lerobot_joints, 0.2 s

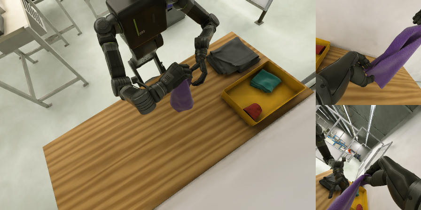R joints 67 18 -18 68 114 -90 -51, 508 -67 1270, -10 73 -67, -9 66 74, 0, tips 15 38 125, 20 50 126, 4 49 125, -12 46 122, -28 49 109. L joints 34 38 -43 120 36 -42 93, 468 17 1073, 11 -91 -41, -99 -12 0, 29, tips 15 -25 124, 21 -69 126, 4 -69 126, -13 -70 122, -27 -72 109. Torso joints 372. Base. Camera 800 -306 1786, -41 12 -91, 54 83 -14
{"right_j1.pos": 66.9, "right_j2.pos": 17.7, "right_j3.pos": -17.8, "right_j4.pos": 67.6, "right_j5.pos": 114.3, "right_j6.pos": -90.4, "right_j7.pos": -50.8, "right_grip.pos": 0, "right_thumb_x.pos": 15.1, "right_thumb_y.pos": 37.9, "right_thumb_z.pos": 125.4, "right_index_x.pos": 20.1, "right_index_y.pos": 50.4, "right_index_z.pos": 125.6, "right_middle_x.pos": 4.3, "right_middle_y.pos": 48.9, "right_middle_z.pos": 124.8, "right_ring_x.pos": -12.1, "right_ring_y.pos": 46.5, "right_ring_z.pos": 121.8, "right_little_x.pos": -27.9, "right_little_y.pos": 49.1, "right_little_z.pos": 109.3, "left_j1.pos": 33.7, "left_j2.pos": 38.4, "left_j3.pos": -43.3, "left_j4.pos": 119.9, "left_j5.pos": 36.2, "left_j6.pos": -42.4, "left_j7.pos": 92.7, "left_grip.pos": 31, "left_thumb_x.pos": 15.3, "left_thumb_y.pos": -24.8, "left_thumb_z.pos": 124.1, "left_index_x.pos": 21.1, "left_index_y.pos": -69.4, "left_index_z.pos": 125.7, "left_middle_x.pos": 4.0, "left_middle_y.pos": -69.1, "left_middle_z.pos": 125.6, "left_ring_x.pos": -12.8, "left_ring_y.pos": -70.1, "left_ring_z.pos": 121.8, "left_little_x.pos": -27.4, "left_little_y.pos": -71.6, "left_little_z.pos": 109.4, "t1.pos": 371.7, "forward.pos": 0.0, "left.pos": 0.0, "turn_left.pos": 0.0}

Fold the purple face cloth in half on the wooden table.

{"right_j1.pos": 66.9, "right_j2.pos": 17.7, "right_j3.pos": -17.8, "right_j4.pos": 67.6, "right_j5.pos": 114.3, "right_j6.pos": -90.4, "right_j7.pos": -50.8, "right_grip.pos": 0, "right_thumb_x.pos": 18.1, "right_thumb_y.pos": 68.2, "right_thumb_z.pos": 111.9, "right_index_x.pos": 19.4, "right_index_y.pos": 33.5, "right_index_z.pos": 118.6, "right_middle_x.pos": 4.8, "right_middle_y.pos": 42.1, "right_middle_z.pos": 121.3, "right_ring_x.pos": -12.1, "right_ring_y.pos": 46.4, "right_ring_z.pos": 121.8, "right_little_x.pos": -27.9, "right_little_y.pos": 49.1, "right_little_z.pos": 109.3, "left_j1.pos": 33.5, "left_j2.pos": 36.2, "left_j3.pos": -43.9, "left_j4.pos": 119.0, "left_j5.pos": 34.2, "left_j6.pos": -43.0, "left_j7.pos": 92.9, "left_grip.pos": 31, "left_thumb_x.pos": 15.3, "left_thumb_y.pos": -24.8, "left_thumb_z.pos": 124.0, "left_index_x.pos": 21.1, "left_index_y.pos": -69.6, "left_index_z.pos": 125.8, "left_middle_x.pos": 3.9, "left_middle_y.pos": -69.0, "left_middle_z.pos": 125.6, "left_ring_x.pos": -12.8, "left_ring_y.pos": -70.0, "left_ring_z.pos": 121.9, "left_little_x.pos": -27.4, "left_little_y.pos": -71.4, "left_little_z.pos": 109.4, "t1.pos": 371.7, "forward.pos": 0.1, "left.pos": -0.1, "turn_left.pos": 0.0}
